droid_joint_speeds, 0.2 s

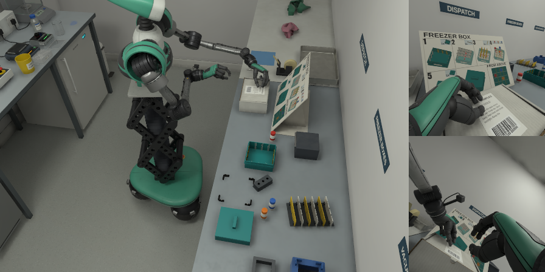R joints 29 8 -87 97 -72 -93 89, 407 83 159, 88 -11 -46, 46 -4 89, 16, tips 15 31 124, 24 62 126, 6 62 125, -10 40 66, -22 39 59. L joints 42 26 -41 59 105 -43 -28, 598 73 92, -6 -70 -71, -89 36 -27, 10, tips 17 -35 124, 23 -60 125, 7 -61 125, -10 -40 66, -21 -39 59. Torso joints 369. Base. Camera 325 -1584 1329, -3 71 -70, 100 0 -4

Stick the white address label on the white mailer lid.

[-0.01, 0.00, -0.01, 0.02, -0.02, -0.02, -0.01, 0.83, 0.000, 0.000, 0.000, 0.000, 0.000, 0.000, 0.000, 0.000, 0.000, 0.000, 0.000, 0.000, 0.000, 0.000, 0.000, 0.01, 0.14, -0.07, 0.33, -0.13, 0.07, 0.34, 0.87, 0.000, 0.000, 0.000, 0.000, 0.000, 0.000, 0.000, 0.000, 0.000, 0.000, 0.000, 0.000, 0.000, 0.000, 0.000, 0.000, 0.000, 0.000, 0.00]
